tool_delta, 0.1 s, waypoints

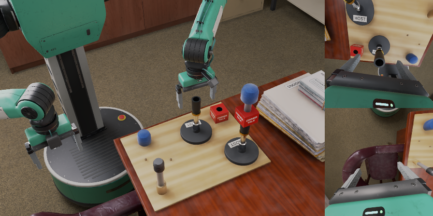R -342 789 635, 0 100 0, 86 0 50, 110. L 65 858 910, 0 100 0, -94 0 -34, 110. Camera 1036, -4 70 71, 100 6 0

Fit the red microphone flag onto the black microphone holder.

R501499500500501500500 L494487460500500473500
